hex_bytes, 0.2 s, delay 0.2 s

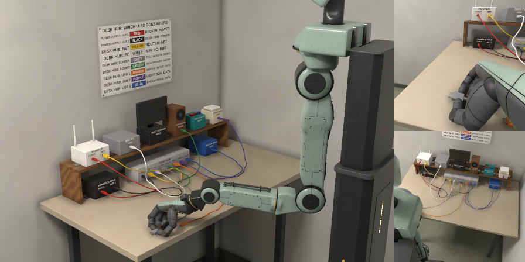R -151 982 1765, -46 83 -33, -66 -7 75, 6, tips 24 37 127, 24 73 130, 8 52 89, -14 48 79. Base. Camera 1760, 0 32 95, 100 0 0

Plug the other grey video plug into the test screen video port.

84A807793800800800FFF8008157F08027F47F98008017D28008017E0800800800
